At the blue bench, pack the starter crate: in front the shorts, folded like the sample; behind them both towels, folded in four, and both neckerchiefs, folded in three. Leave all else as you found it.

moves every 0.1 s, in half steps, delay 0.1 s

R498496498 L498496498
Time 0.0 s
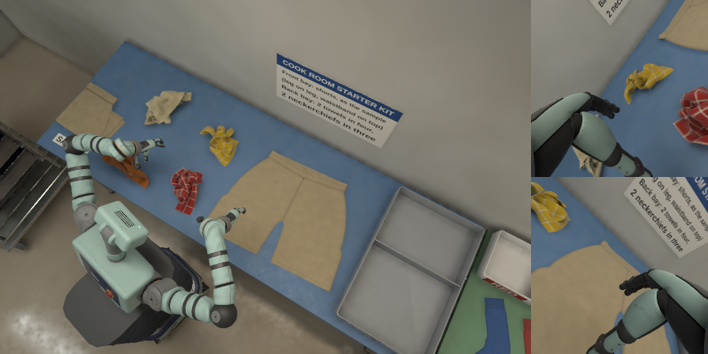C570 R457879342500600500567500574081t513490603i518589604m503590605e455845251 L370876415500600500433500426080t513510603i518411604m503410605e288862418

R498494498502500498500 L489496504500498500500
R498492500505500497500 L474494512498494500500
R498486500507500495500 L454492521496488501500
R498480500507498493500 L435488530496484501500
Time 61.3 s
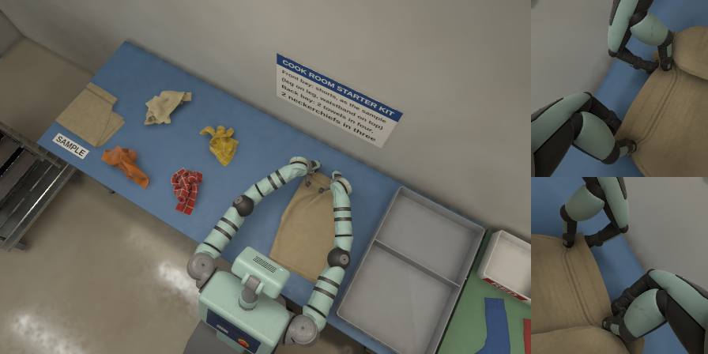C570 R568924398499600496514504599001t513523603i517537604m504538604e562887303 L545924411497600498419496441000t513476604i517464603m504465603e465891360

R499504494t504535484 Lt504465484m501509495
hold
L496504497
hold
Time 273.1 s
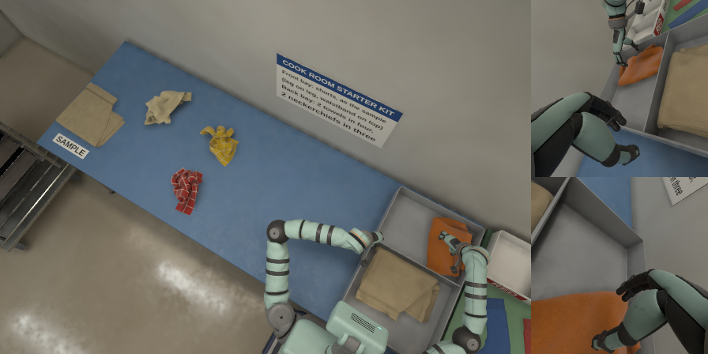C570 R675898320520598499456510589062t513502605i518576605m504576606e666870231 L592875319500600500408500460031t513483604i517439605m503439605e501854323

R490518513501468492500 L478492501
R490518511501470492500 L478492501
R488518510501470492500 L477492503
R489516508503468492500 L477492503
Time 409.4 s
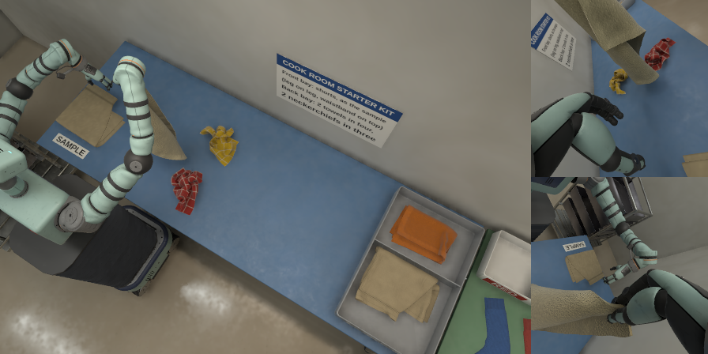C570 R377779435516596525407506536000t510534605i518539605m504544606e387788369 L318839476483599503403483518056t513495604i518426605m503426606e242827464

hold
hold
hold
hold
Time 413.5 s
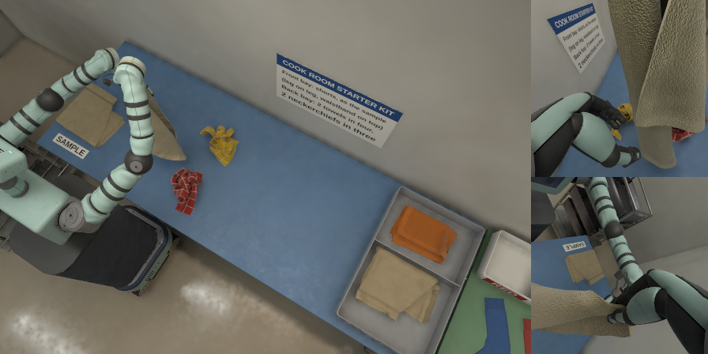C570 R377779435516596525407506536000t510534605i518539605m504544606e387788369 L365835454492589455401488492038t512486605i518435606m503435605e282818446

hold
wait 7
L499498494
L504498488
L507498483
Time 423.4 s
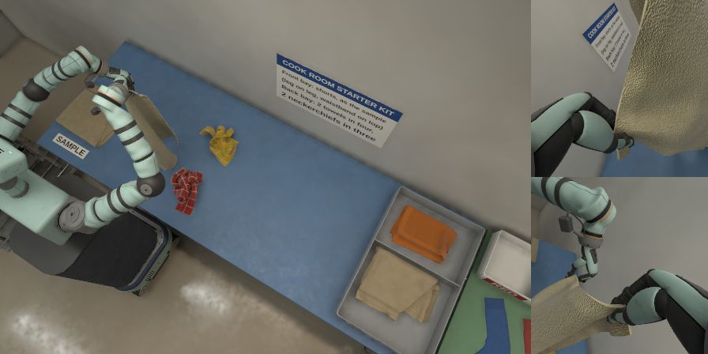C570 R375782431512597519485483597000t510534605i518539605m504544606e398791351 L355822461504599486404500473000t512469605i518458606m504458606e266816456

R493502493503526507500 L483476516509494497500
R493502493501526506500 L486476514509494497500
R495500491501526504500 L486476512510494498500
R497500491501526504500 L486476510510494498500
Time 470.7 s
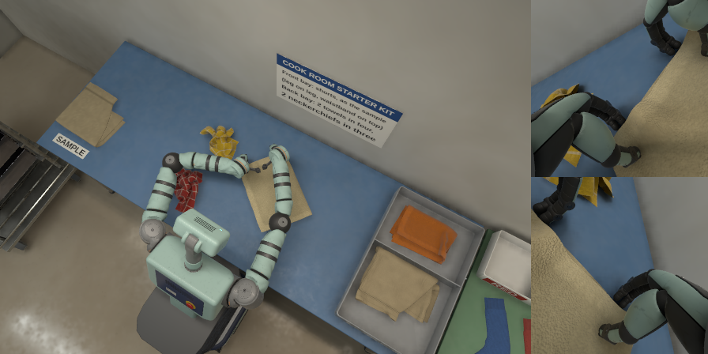C570 R501924431516598493472511595036t512515605i518565605m503562605e504885339 L466924418510599489512487402034t513485604i517438605m503437604e389880404

R503504492t501504500m500495500 L501498496t500496500i500504500m500504501
R503504492t500505500i500496500m500495500 L501500496t500496500i500504500m500504500
R502504490i500496500m500495500 L503500496t500496500i500504500m500505500
Rt500505500m500495500 L503500496t500496500i500504500m500504500
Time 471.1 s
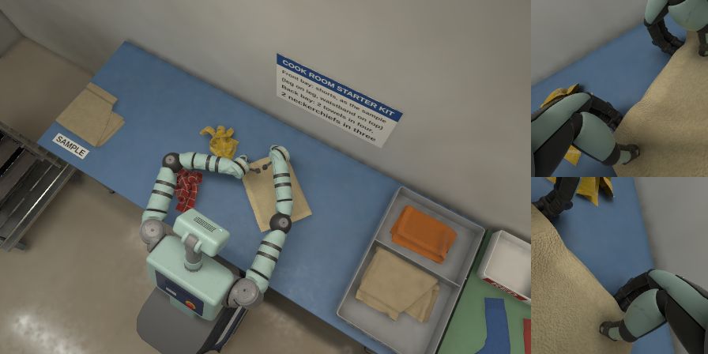C570 R502924430516598493472511595028t512518605i517561605m503556605e505885339 L466924417510599488512487402027t513482604i517443605m504442605e389880404

R501504492t500506500i500496500m500495500 L501498496t500495500i500504500m500504500
Rm500495500 L501498496t500495500i500504500m500504500
R503504494t501506499i501496500m500495500 L501500496t500495500i500504500m500504500
R503504494t501507499i501496500m500495500 Lt500494500i500504500m500505500
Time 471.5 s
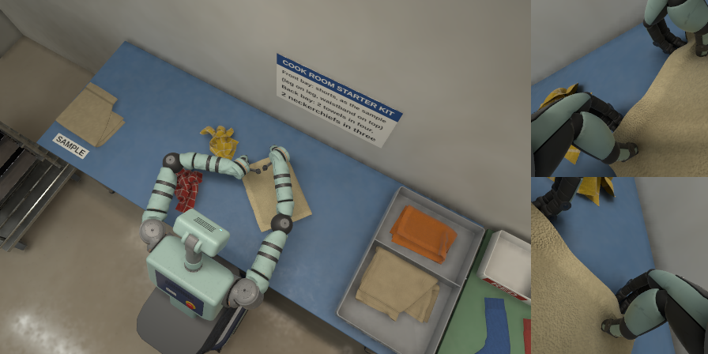C570 R502924429516598493472512595020t512521605i517557605m503550605e506885338 L466924416510599488512487402020t512480605i517447605m504447605e390880404

R501504492m500495500 L500500498t500494500i500505500m500505500
Rt500502500i500496501m500494500 L500500498t500499500i500505500m500505500
R503504494t501500500m500494500 L501500496i500506500m500506500
Ri500496500m500493499 Li500507499m500506499
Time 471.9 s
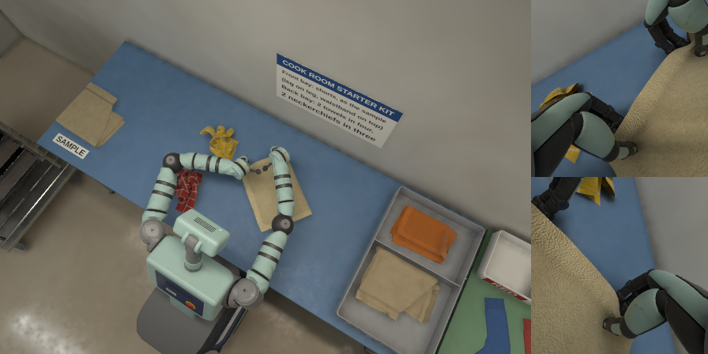C570 R502924429516598493472512595013t512524605i518553606m503545606e507885338 L466924416510599488512487402015t512479605i518451606m503451606e390879404

Ri500494500m501493499 L501502496i500507499m500507499
R503506492i500494500 Li500508499m500507499
Ri500494500 L503500494m500507499
R503504492i500493499m500497498 Li500508498m500507499
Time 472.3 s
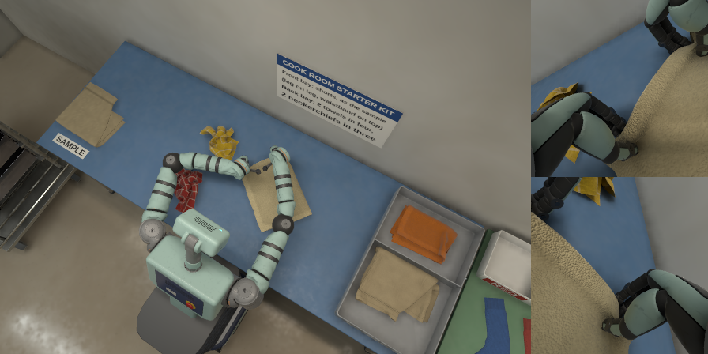C570 R502924428516598493472512595010t512522605i518547606m504541607e507886337 L467924416510599488512487402012t512480605i518455606m503456607e390879404

Ri500493499 Lt501489498i499507498m501505498
Ri500493499 Lt503475492i498516493m501508495
Lt505463485i496523488m502513492
Rt502516496i499492497m501493497 Lt505461482i497526486m501514491
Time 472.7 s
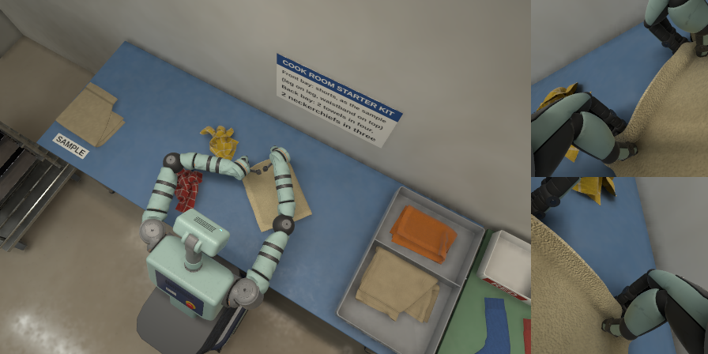C570 R502924428517598493472512595008t512521605i518542605m503542606e508886337 L467924415510599488512487402003t513474604i517459605m503459606e390879404

R501504496t503529489i497484492m501489494
Rt505538482i497478487m502485491 Lt505466483i497524486m502514492
R501500494 L498496498
R501492492i497480488 L501490494502500500500t504465483
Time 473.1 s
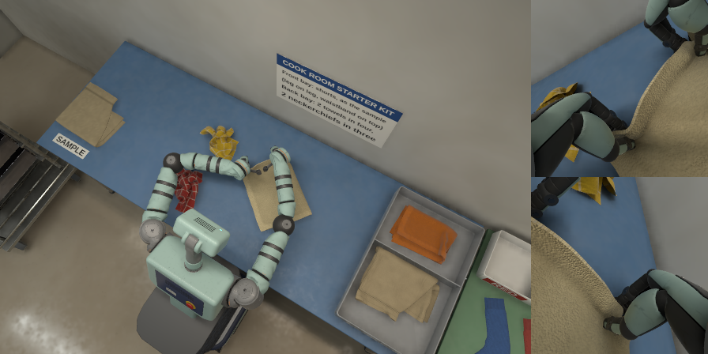C570 R502924428517598493472512595003t511525604i518539604m504541606e508886337 L467924415510599488512487402001t513473604i518459605m504459606e390879404

R504482488502500502500t506536482i497479488m502485491 L502482490504502501500i496524485m502515491
R504474485505500505500t506536482i497479487 L502472488506502503500t505465482
R502468484t506537482 L504468486
R502468484504500503500i497478487e513486492 L504468485504500501500e513492496
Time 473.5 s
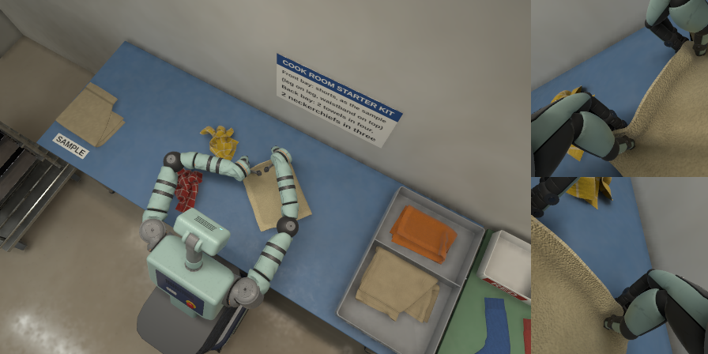C570 R503919426515599495472509596002t511525604i518539604m503541606e512885334 L468919414509599491511490401001t513473604i518459605m503459606e392875403

R502468484503500505500e514486490 L502468486504500501500
R502470486503500505500 L502470488506502503500
R502474488504502503500t506537481 L502474488
R502480488502502502500 L502480490502500500500
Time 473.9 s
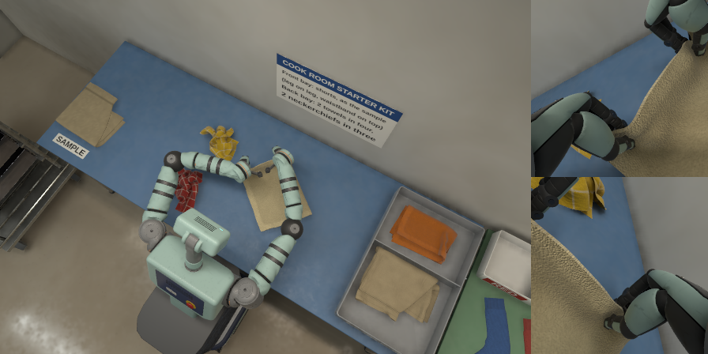C570 R504914424512599497472506596002t511525604i517539604m503542607e516882332 L468914412508600494511493401001t513473604i518459605m502459606e393872403

R501486492 L501486494
hold
hold
hold
R502488488502498500500 L502488488502500500500
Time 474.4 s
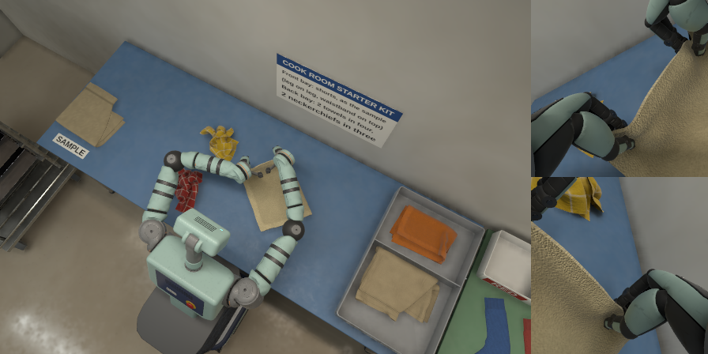C570 R504912423511599497473506596002t511525604i517539604m503542607e517881331 L469912411508600495511494401001t513473604i518459605m502459606e393870402

R506476477502498502500 L506476477
R511464465 L510464465502500502500
R515456458502498502500 L513456457502500502500
R515452456501498504500 L515450456502500502500
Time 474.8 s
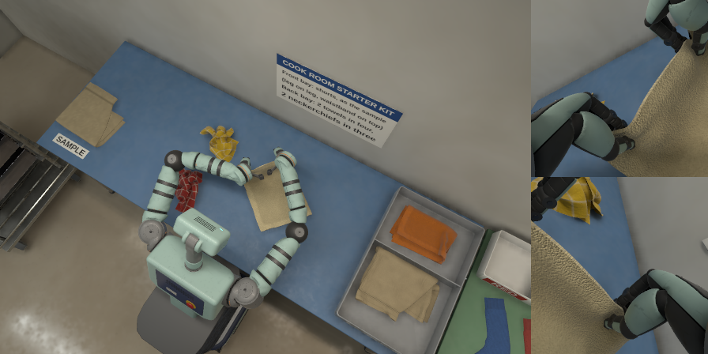C570 R506907418510599499471504596002t511525604i517539604m503542607e524879326 L470907406507600496511495401001t513473604i518459605m502459606e397863399

R514450460501498504500 L513450455502500502500e522446473
R514450462 L510450459502500502500e523444471
R514448462502498502500 L510448461502500502500e519446467
R512446463501498504500 L510446465502500502500e520448465
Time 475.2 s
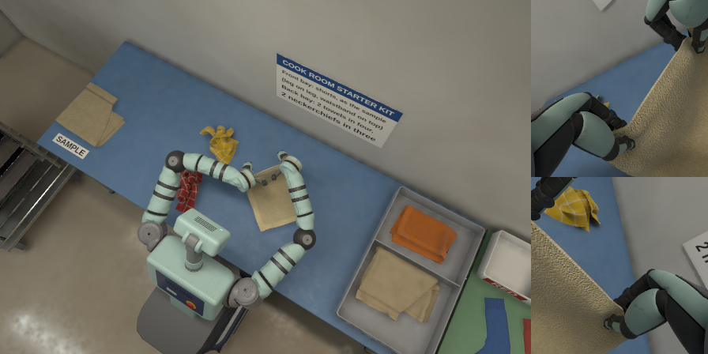C570 R510896410508600500470502595002t511525604i517539604m503542607e530875319 L473896397505600498511497401001t513472604i518459605m502459606e401849392

R511448465501498504500 L510446465502500502500e516446460
R511448467 L509446469502500500500e516454462
R509446467499498504500 L507446471502500500500e513468470
R509442469501498504500 L506444473504502503500
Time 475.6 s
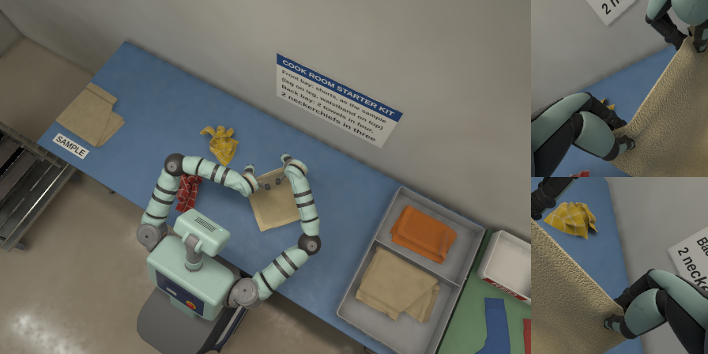C570 R513885402506600502469500595002t511525604i518539604m503542607e533870314 L476885390504600499511499401001t513472604i518459605m502459606e404838384

R507442471502500502500 L506442475
R505440470502502502500 L506440473504502501500
R507438469501500504500 L504438472504502501500
R505436470501500504500 L504438474504502503500
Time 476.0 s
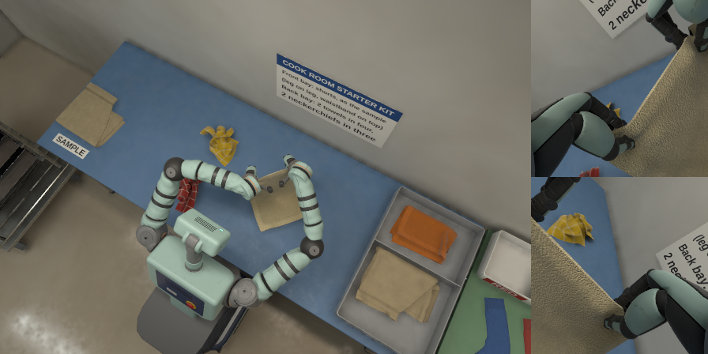C570 R515873396503600503469498595002t511526604i518539604m502542607e534864310 L478872384503600502510502400001t513472604i518459605m502459606e406831376

R504436472504500503500 L504436476504504503500
R504438474504500503500 L503436478e513486472
R506438477501502504500 L503438480504502501500e514488474
R505440481 L502442484504502501500
